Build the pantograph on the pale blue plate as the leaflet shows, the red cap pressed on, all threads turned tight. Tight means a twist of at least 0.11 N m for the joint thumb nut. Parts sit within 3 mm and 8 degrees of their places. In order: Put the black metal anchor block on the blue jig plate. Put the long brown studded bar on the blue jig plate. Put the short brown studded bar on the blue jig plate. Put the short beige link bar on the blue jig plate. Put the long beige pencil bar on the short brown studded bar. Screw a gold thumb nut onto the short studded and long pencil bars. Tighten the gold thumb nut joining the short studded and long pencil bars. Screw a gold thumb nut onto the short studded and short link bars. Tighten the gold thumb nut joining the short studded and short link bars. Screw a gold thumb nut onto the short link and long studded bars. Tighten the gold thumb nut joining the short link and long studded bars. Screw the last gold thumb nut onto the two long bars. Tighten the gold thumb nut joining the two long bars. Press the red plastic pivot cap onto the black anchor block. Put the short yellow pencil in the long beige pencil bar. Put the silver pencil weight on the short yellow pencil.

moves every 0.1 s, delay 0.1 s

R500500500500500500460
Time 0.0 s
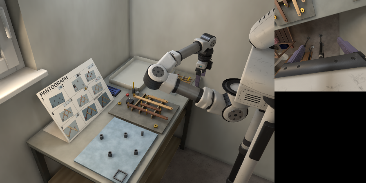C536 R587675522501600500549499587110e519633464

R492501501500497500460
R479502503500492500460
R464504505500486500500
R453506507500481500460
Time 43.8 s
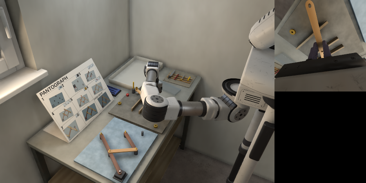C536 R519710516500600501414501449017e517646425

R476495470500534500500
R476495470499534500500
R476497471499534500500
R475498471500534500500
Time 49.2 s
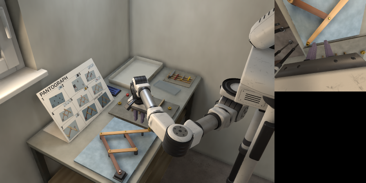C536 R508708477499600500405499531026e535650390

R542517517500454499500
R532522513501461499500
R521522508501471500500
R511520504501483500500
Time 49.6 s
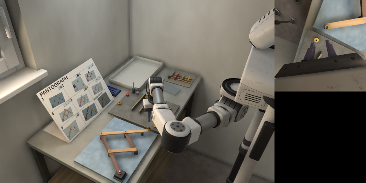C536 R524715483500600500405500470036e532650393

R504515501501492499500
R500509500
R499504500500500500500
hold
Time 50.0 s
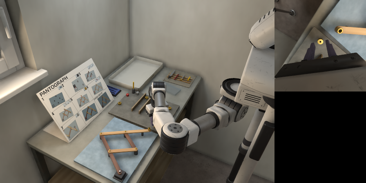C536 R525720484500600501409501460036e532652393

hold
hold
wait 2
R501505500
R501510500
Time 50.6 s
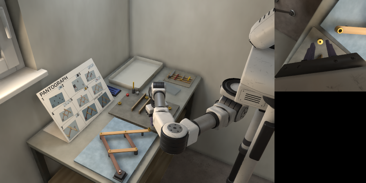C536 R525721484500600501408500460036e532653393

R501514500
R500513500
R500509499
R500505499
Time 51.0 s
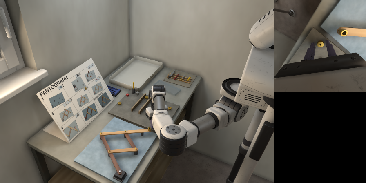C536 R525726484500600501408500460036e531655394

hold
hold
R500500501500500500492
hold
R500500500
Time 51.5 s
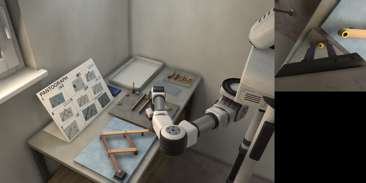C536 R525727484500600501408500460036e531655394

hold
R500499500500500500492
R500500500500500500492
R500500500500500500492
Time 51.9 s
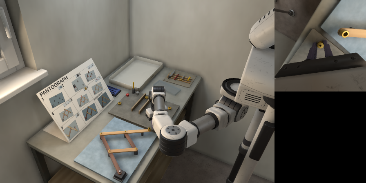C536 R525727484500600501408500460021e531655394

hold
hold
R500500500500500500492
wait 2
R499489499500491500500
R497477499500481500500
